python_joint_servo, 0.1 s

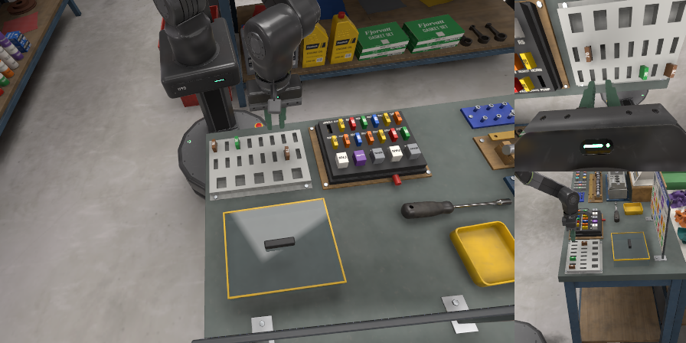R joints -29 37 92 0 51 36, 500 173 83, 0 0 -100, -12 -99 0, 19. Torso joints 471. Base. Camera 926 81 588, -52 3 -86, 21 97 -9
arm.servo_j([-0.510, 0.642, 1.607, 0.005, 0.889, 0.627])
arm.gripper.move(0.019)
torso.move(0.471)
base.move(0.000, 0.000, 0.000)

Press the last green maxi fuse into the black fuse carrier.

arm.servo_j([-0.421, 0.609, 1.675, -0.001, 0.856, 0.542])
